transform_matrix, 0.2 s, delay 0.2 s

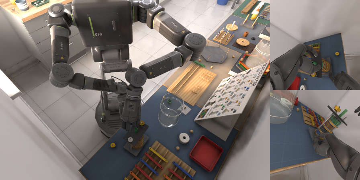R 432 97 10, 20 5 -98, 96 21 20, 0, tips 32 78 95, 29 109 121, 6 40 64, -10 37 59, -22 37 54. L 523 83 210, 0 0 -100, -96 28 0, 34, tips 15 -22 125, 24 -71 125, 6 -71 126, -9 -40 66, -21 -39 60. Base. Camera 865 92 893, -61 4 -79, 9 100 -2
right matrix: -0.211 0.958 0.195 0.432 0.977 0.205 0.050 0.097 0.008 0.202 -0.979 0.010; gripper: 0.000; thumb: 0.032 0.078 0.095; index: 0.029 0.109 0.121; middle: 0.006 0.040 0.064; ring: -0.010 0.037 0.059; little: -0.022 0.037 0.054
left matrix: -0.277 -0.961 0.003 0.523 -0.961 0.277 0.000 0.083 -0.001 -0.003 -1.000 0.210; gripper: 0.034; thumb: 0.015 -0.022 0.125; index: 0.024 -0.071 0.125; middle: 0.006 -0.071 0.126; ring: -0.009 -0.040 0.066; little: -0.021 -0.039 0.060
base: 0.000 0.000 0.000

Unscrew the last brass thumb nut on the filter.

right matrix: -0.213 0.962 0.171 0.429 0.977 0.210 0.038 0.096 0.000 0.175 -0.985 0.004; thumb: 0.032 0.078 0.094; index: 0.029 0.099 0.124; middle: 0.005 0.040 0.065; ring: -0.010 0.038 0.059; little: -0.022 0.038 0.055
left matrix: -0.426 -0.905 -0.002 0.508 -0.905 0.426 -0.004 0.143 0.005 0.000 -1.000 0.206; ring: -0.010 -0.040 0.065
